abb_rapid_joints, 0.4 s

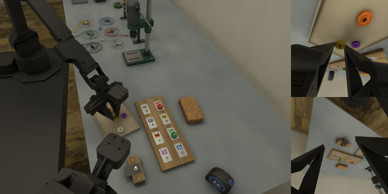R joints 50 1 109 0 55 0, 318 -162 161, 17 20 -96, -77 64 0, 66. L joints 48 18 114 -1 24 1, 363 131 39, 28 -30 -91, 75 66 1, 21. Camera 360 -272 612, 18 63 -76, 97 -22 4
T_ROB_R: MoveAbsJ [50.0,1.1,108.7,0.0,54.8,-0.1], vmax, fine, tool0;
T_ROB_R: g_MoveTo 66.0;
T_ROB_L: MoveAbsJ [48.4,18.0,114.2,-1.2,23.7,0.7], vmax, fine, tool0;
T_ROB_L: g_MoveTo 20.9;

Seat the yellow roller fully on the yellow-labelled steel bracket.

T_ROB_L: MoveAbsJ [43.4,26.1,95.6,-0.9,36.0,0.3], vmax, fine, tool0;
T_ROB_L: g_MoveTo 10.9;
